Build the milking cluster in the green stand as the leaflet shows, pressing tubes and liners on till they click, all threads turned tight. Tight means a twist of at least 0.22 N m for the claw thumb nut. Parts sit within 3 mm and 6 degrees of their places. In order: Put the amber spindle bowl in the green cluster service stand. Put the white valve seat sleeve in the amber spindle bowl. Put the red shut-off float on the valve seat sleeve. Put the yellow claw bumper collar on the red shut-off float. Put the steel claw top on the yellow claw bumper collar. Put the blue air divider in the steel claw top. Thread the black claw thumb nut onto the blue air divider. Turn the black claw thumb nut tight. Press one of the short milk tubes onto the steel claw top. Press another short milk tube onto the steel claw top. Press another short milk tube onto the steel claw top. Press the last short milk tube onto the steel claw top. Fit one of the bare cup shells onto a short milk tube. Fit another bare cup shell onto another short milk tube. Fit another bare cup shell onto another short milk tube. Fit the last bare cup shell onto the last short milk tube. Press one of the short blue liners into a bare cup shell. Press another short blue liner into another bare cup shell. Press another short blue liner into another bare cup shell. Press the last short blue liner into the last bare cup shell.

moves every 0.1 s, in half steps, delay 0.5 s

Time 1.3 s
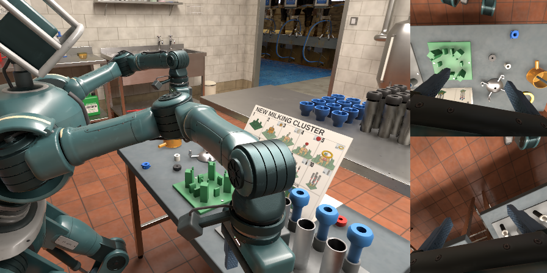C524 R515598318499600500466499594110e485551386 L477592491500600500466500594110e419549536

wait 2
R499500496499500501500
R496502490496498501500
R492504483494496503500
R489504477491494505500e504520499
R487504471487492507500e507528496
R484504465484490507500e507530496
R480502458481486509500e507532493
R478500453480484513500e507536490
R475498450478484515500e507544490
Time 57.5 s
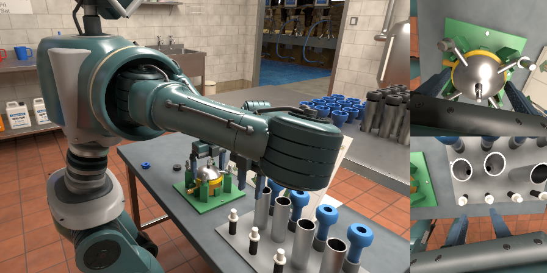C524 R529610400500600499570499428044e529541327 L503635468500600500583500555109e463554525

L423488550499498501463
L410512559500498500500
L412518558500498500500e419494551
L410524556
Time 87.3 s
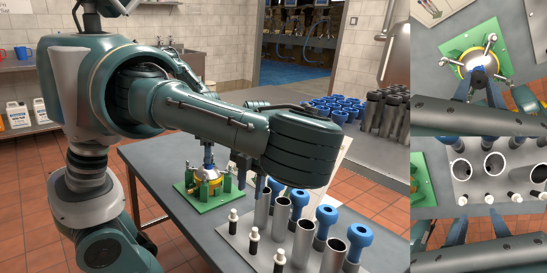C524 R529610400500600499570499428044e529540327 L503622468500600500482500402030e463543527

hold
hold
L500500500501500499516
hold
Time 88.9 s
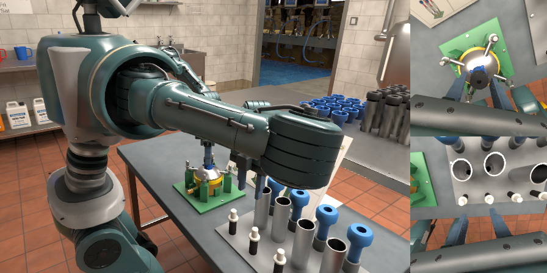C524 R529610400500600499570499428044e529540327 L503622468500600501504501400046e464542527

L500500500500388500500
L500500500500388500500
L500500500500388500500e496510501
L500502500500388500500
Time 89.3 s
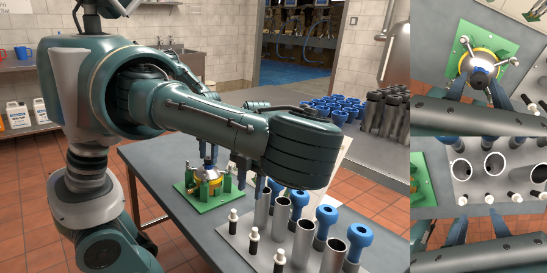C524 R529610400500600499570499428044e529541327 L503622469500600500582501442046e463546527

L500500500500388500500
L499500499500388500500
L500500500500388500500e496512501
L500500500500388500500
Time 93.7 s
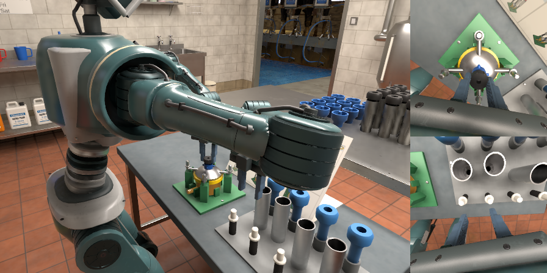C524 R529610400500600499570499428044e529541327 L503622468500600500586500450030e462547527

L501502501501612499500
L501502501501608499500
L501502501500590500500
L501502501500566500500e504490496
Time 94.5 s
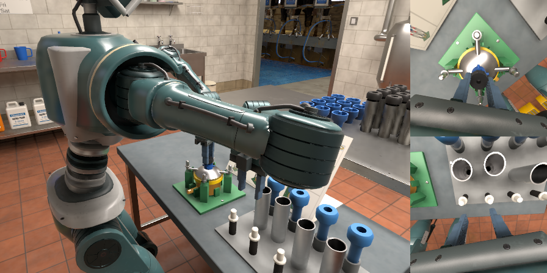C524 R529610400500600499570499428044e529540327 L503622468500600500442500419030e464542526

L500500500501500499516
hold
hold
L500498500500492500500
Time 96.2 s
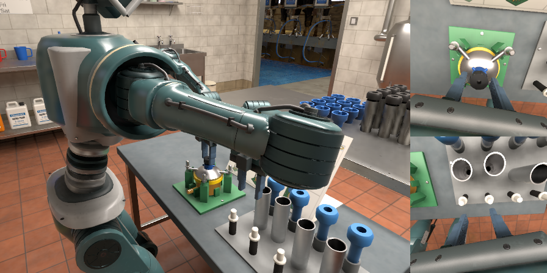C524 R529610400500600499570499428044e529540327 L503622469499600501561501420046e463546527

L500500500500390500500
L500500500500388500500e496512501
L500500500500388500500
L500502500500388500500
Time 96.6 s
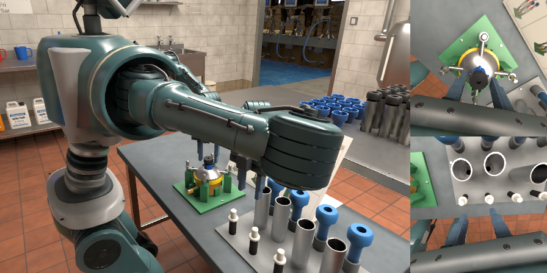C524 R529610400500600499570499428044e529541327 L503622468500600501598500479046e462547527

L500502500500388500500
L500500500500388500500e496516498
L500500500500388500500
L500500500500388500500
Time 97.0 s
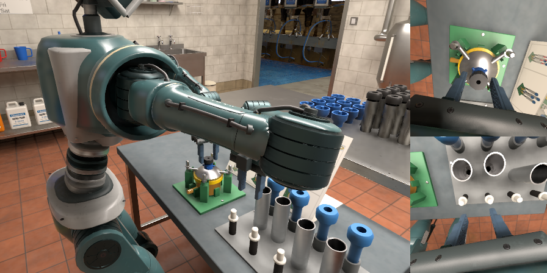C524 R529610400500600499570499428044e529541327 L503622468500600500582500557046e461551528

L500500500500388500500e494518500
L500500500500388500500
L500500500500388500500
L500500500500388500500e493520498
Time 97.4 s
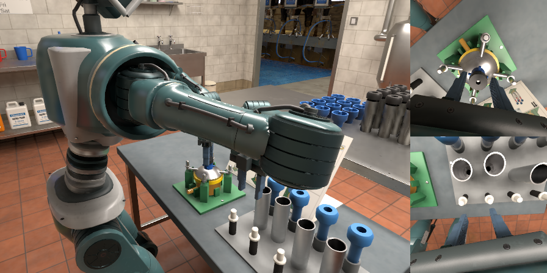C524 R529610400500600499570499428044e529540327 L503622468500600501505499600046e460555528

L500500500500392500500
L500500500500410500500
L500500500500436500460
L500502500500466500460
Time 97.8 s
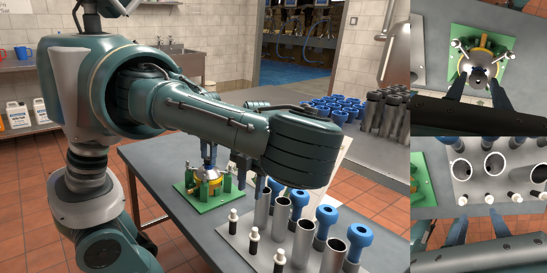C524 R529610400500600499570499428044e529540327 L503622468500600501430499572046e458560527

L500502500500488500460
L500502500500498500467
hold
hold
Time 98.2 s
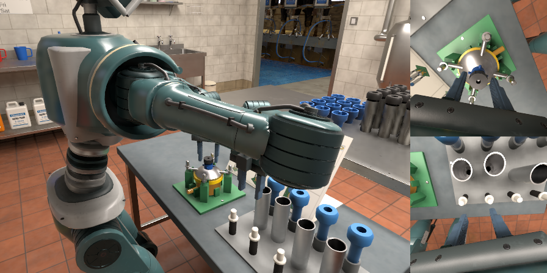C524 R529610400500600499570499428044e529540327 L503622468499600501400499509046e457564527

L500502500500508500500
L500502500500544500500e504484504
L500502500500582500500
L500502500500602500500
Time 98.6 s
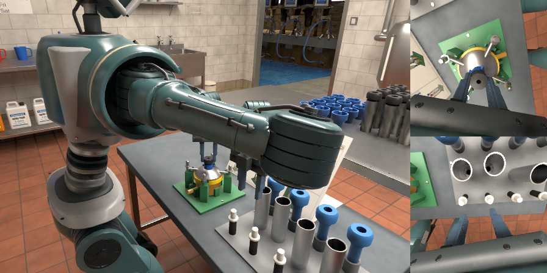C524 R529610400500600499570499428044e529540327 L503622468500600500400500499031e457564527

L499502501500606500500
L499502501500608500500e508478500
L499502501500608500500
L499502501500606500500
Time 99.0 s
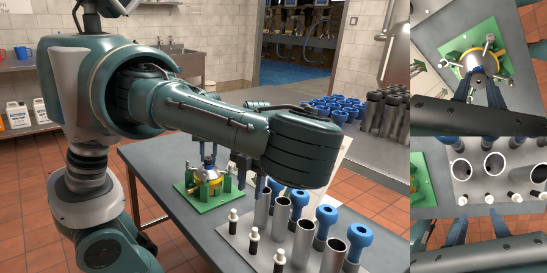C524 R529610400500600499570499428044e529540327 L503622468500600500404499529030e458562527

L499502501500606500500
L499502501500606500500e506476503
L499502501500606500500
L499502501500606500500
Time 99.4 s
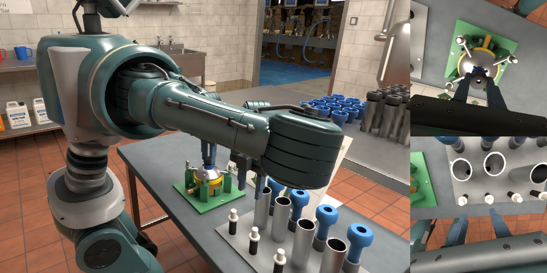C524 R529610400500600499570499428044e529540327 L503622468500600501444499583030e459559527

L499502501501608501500
L499502501501608501500
L499502501500606500500e504478502
L497502503500606500500
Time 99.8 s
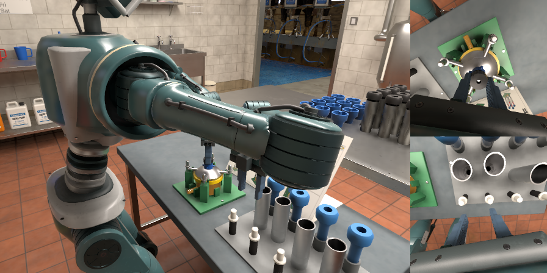C524 R529610400500600499570499428044e529540327 L503622468500600500517500599030e460554528

L499502501501606501500
L500502503501606501500
L500502503501606501500
L498502504500606500500e503482500
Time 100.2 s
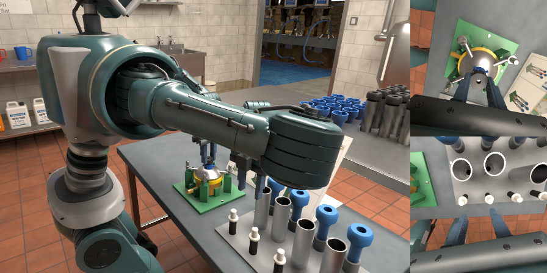C524 R529610400500600499570499428044e529540327 L503622468500600500581500559030e461551528

L500502503500606500500
L500502503501608501500
L500502503501606501500
L500502503500606500500
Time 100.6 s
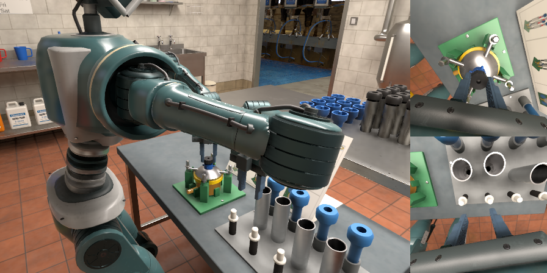C524 R529610400500600499570499428044e529540327 L503622468500600500597500476030e462547527

L500502503500604500500e506488495
L500502503501586501500
L500502503501562501500
L500502503500536500500
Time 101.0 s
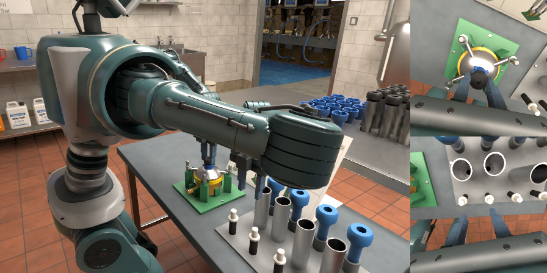C524 R529610400500600499570499428044e529540327 L503622468500600500561500420030e463545527

hold
hold
hold
R491520514500494500496 L500502503501502501516
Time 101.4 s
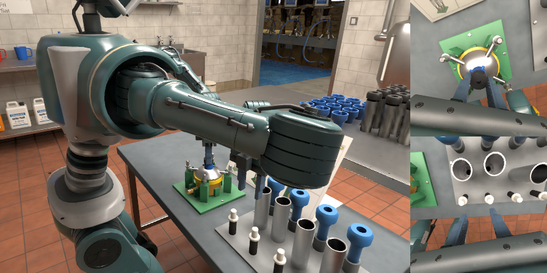C524 R529610400500600499570499428044e529540327 L503622468500600500495500400030e464542526

R479542528500486500500 L500500503501500501500
R468560538499480501500
R465566544500480500500 L500494500
R469556537500482500500 L500474500500496500500
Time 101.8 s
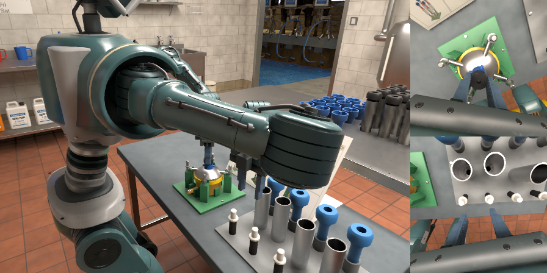C524 R529610400500600499570499428044e529540327 L503622468500600500490500401030e464542527

R479538525500488500500 L497454503500492500500
R490520512500494500500 L491450514500480500500
R496506504 L481458529500470500500
L474470543500464500500e461476534
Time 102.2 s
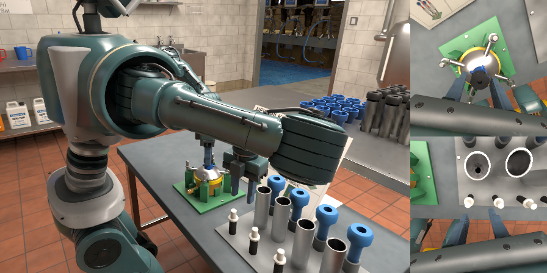C524 R524619406499600498577499436040e534544333 L503622469499600501490500400046e464542526

Re500496497 L469480551500462500500e451478538
L465488557500462500500
L465490560500464500500
L461498564500464500500
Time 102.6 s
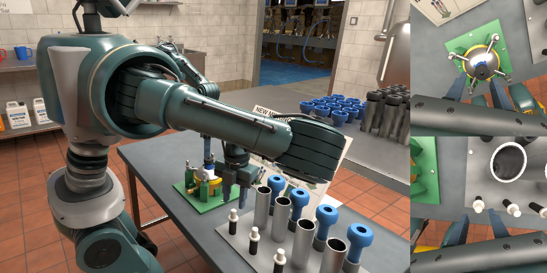C524 R520627410499600498582499442040e539549342 L501613472499600501503501400046e460537530

L460498565500462500500
L458500566501462501500
L459502568501464501500
L458502569500464500500
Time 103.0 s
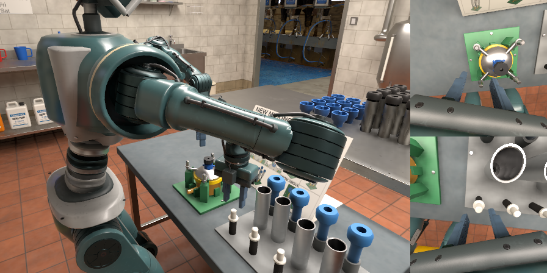C524 R520626410500600498582499442040e539548342 L494610483500600500530500405046e449534539

L457504571500464500500e417496523
L457506571500464500500e423498514
L458506569501464501500e422498513
L459508568501462501500
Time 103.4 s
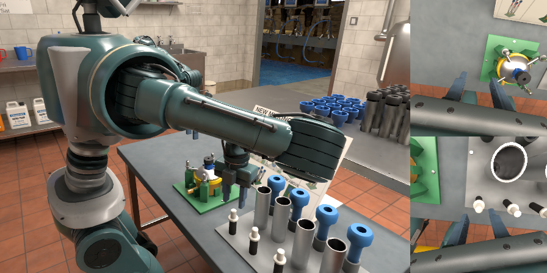C524 R520626410499600498582499442040e539548342 L486609495500600500552500415046e437534545

L459510568500462500500
L460512565500464500500
L461514561500464500500
L464518558501464501500
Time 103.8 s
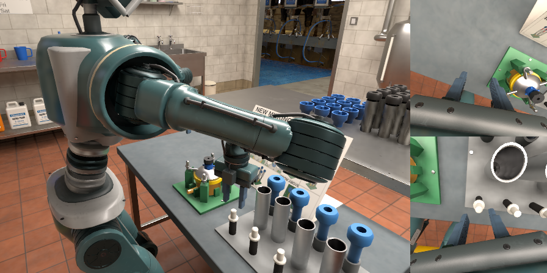C524 R520626410499600498582499442040e539548342 L476610512500600500575500434046e416534550

L465520557501464501500
L469526551500464500500
L473532542500464500500
L484532526500472500500
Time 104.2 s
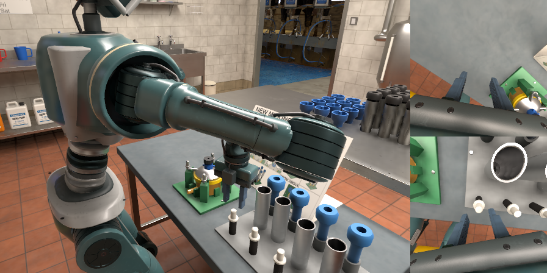C524 R520626410499600498582499442040e539548342 L469612524500600500589500454046e404535551

L491528514500482500500
L498516504500490500500
hold
hold
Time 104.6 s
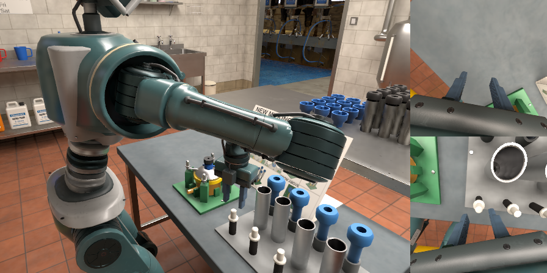C524 R520626410499600498582499442040e539548342 L461618536500600500598500482046e392538549

hold
R501520501501500499489 L500500500
R503540500
R501550499
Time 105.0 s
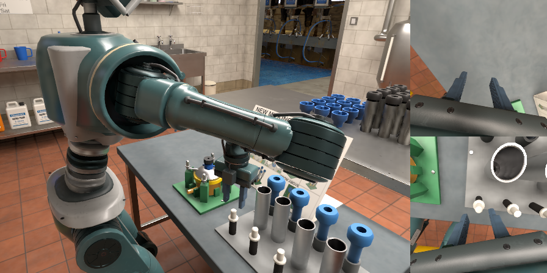C524 R520626410499600498582499442040e539548342 L460622538500600500600500492046e392539549

R500548500
R500534500
R500518500500500500471
R500508500
R500504500
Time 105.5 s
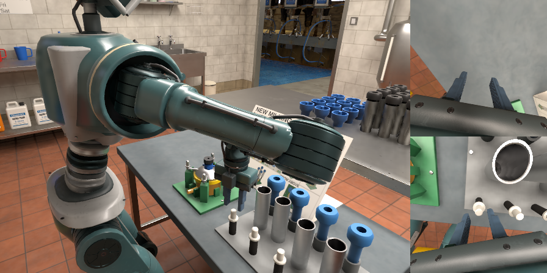C524 R520630410500600499582499442030e539550343 L460622538500600500600500491046e392539549

R500504500
hold
hold
R500500500
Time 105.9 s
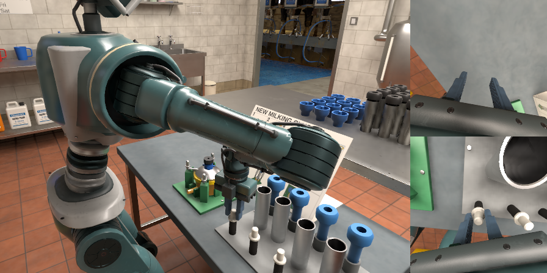C524 R520638410500600499582499442017e539553344 L460622538500600500600500491046e392539549

R500484500
R500462500
R500436506
R498420515e508466503
R495414535 Le501496501
R488416555
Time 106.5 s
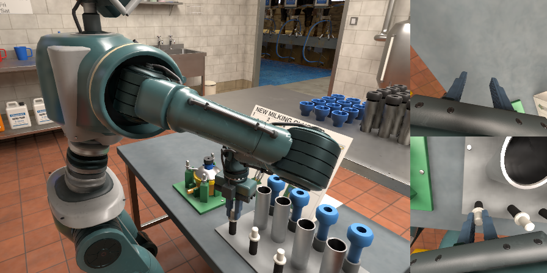C524 R520638410500600499582499442015e539553344 L460622538500600500600500491046e392539549

R485426574
R484438586
R483452593
R481460597
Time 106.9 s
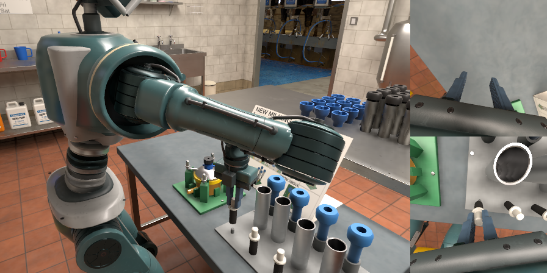C524 R520624413500600499582499442015e540547345 L460622538500600500600500491046e392539549

R480468601
R479474604
R479480604e492488612
R479482604
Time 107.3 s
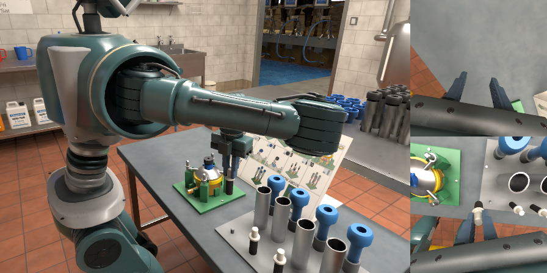C524 R518609428500600498582499442015e547543364 L460622538500600500600500491046e392539549

R481486605
R481490605
R479502604
R481512597
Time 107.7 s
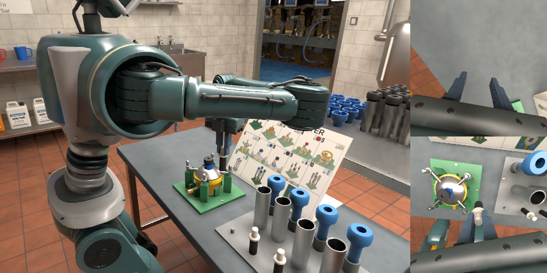C524 R514603447501600498581498442015e548543382 L460622538500600500600500491046e392539549

R486526570
R494532538
R500524514
hold
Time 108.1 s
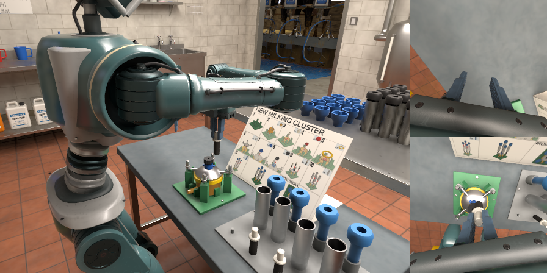C524 R510600472501600498581498442015e541541409 L460622538500600500600500491046e392539549

hold
hold
R504512499
R506522500
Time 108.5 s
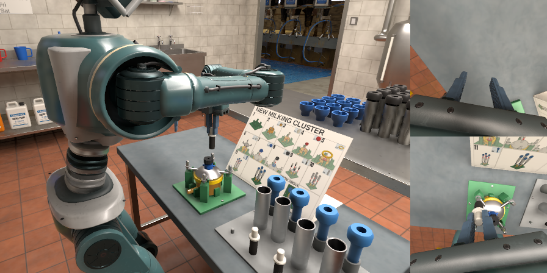C524 R507605485501600498582498442015e537544417 L460622538500600500600500491046e392539549

R504526499
R500522500
R500520500
R500520500
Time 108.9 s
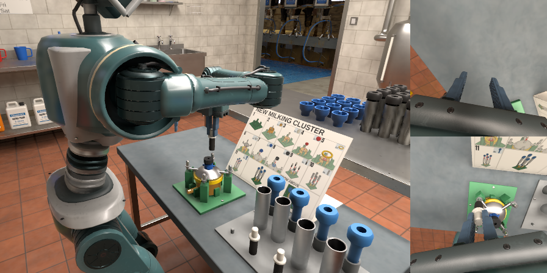C524 R507607485501600499582498442015e536544417 L460622538500600500600500491046e392539549

R500520500
R500520500
R500520500
R499522499
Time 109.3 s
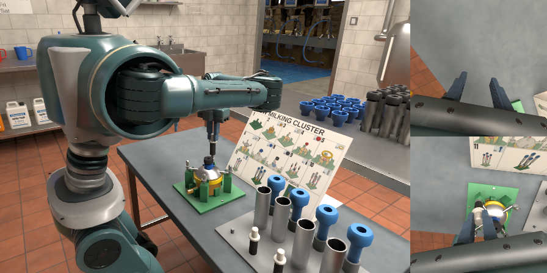C524 R508611485501600499582498442015e536547417 L460622538500600500600500491046e392539549

R500528497
R500534497
R500536497
R500532497
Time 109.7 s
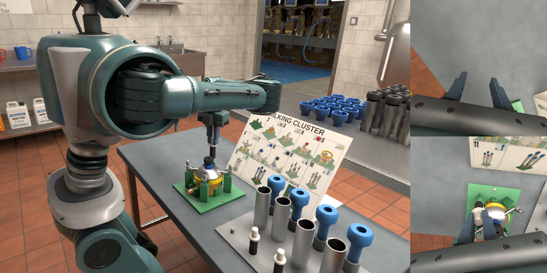C524 R508614485501600499582499442015e536549418 L460622538500600500600500491046e392539549

R502520496
R502508496
R500502497
R500496497
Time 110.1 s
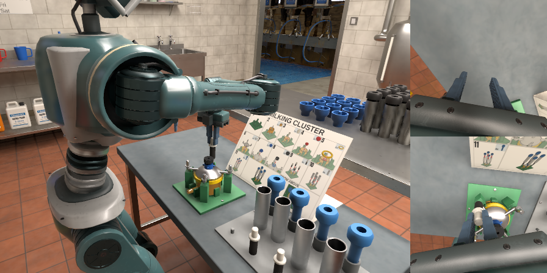C524 R508615486501600499581498442015e536549418 L460622538500600500600500491046e392539549

hold
hold
R500496500
hold
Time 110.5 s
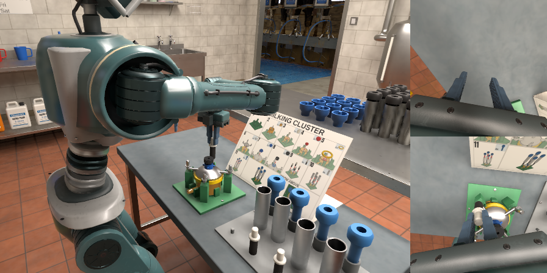C524 R508615485501600499582499442015e536549417 L460622538500600500600500491046e392539549

R500496500499500501515
R500498500
R501504499
hold
R499498499
R499472499
